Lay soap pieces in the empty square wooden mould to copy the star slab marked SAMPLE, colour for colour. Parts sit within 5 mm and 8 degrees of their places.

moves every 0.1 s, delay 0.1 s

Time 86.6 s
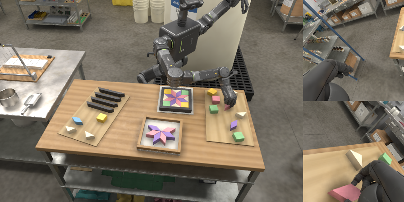C543 R622771522500600500547501412016t515525624i516569625m506543568r491540560l479540554e532723531 L646669653500600500433500574096t515512623i521394624m504394625r487393622l472396602e657675720

R499493500
R499482500m500501498l500501498e500488499
R494468498r500501499
R484459494500499500500
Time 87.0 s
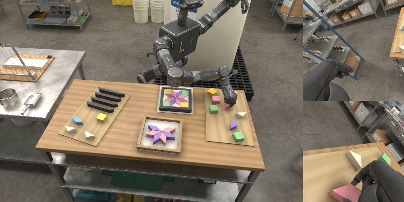C543 R622769522500600501547501412016t515525624i515569625m506544564r490541557l479541552e532721531 L646669653500600500433500574096t515512623i521394624m504394625r487393622l472396602e657675720

R469462488500495500500
R454474483500491500500m500501499r500501499l500501500
R443488479500487500500e436496495
R440496478500486500500e430499499
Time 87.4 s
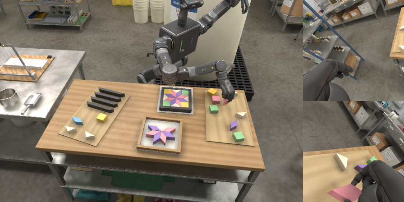C543 R613756518500600500552500414017t515525624i515569625m506545563r490542557l478541551e521715529 L646669654500600500433500574096t515512623i521394624m504394625r487393622l472396602e657675720

R440498477500485500500e429500505
R440500478501486500500
R440498478501486500500
R441499479500486500500
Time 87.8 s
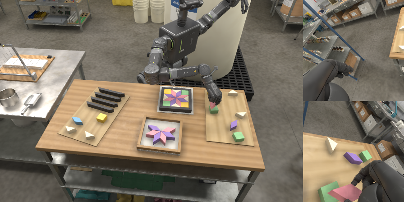C543 R590755510500600500567500426017t515525624i515569625m506545563r490543556l478542551e495715530 L645668653500600500433500574096t515512623i521394624m504394625r487393622l472396602e657675720

R441499478500485500500
R441499477500485500500
R441499477500486500500
R441499477500486500500
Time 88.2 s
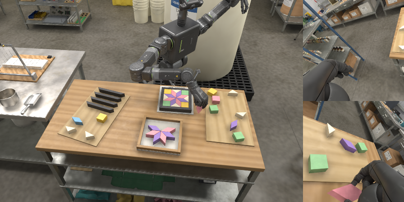C543 R565755501500600500581500441017t515525624i515569625m506545563r490543556l478542551e469716540 L645669653500600500433500574096t515512623i521394624m504394625r487393622l472396602e657675720

R441500478500485500500
R442499478500485500500
R441499478500485501500
R442499478500486501500
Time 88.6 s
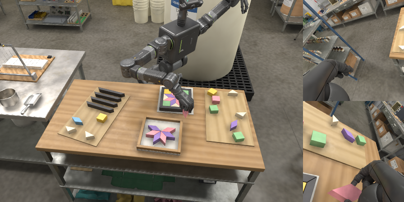C543 R545755493500600500590500455017t515525624i515569625m506545563r490543556l478542551e460715546 L645668653500600500433500574096t515512623i521394624m504394625r487393622l472396602e657675720

R441500478500485501500t502511497
R441500477500485500500
R445500479500486500500
R451502481500489500500
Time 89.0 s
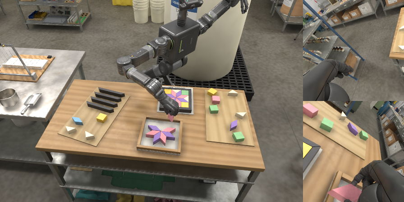C543 R523755485500600500596500473017t516525624i516569625m506545563r490543556l478542551e455714551 L645668653500600500433500574096t515512623i521394624m504394625r487393622l472396602e657675720

R463506486500493501500
R477510491
R489510496
hold
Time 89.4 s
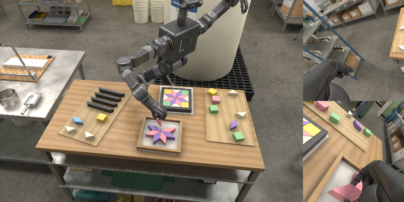C543 R507757479500600501599500483017t516525624i515569625m506545563r490543556l478542551e455715550 L645668653500600500433500574096t515512623i521394624m504394625r487393622l472396602e657675720

R500501500
hold
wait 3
R503499500
hold
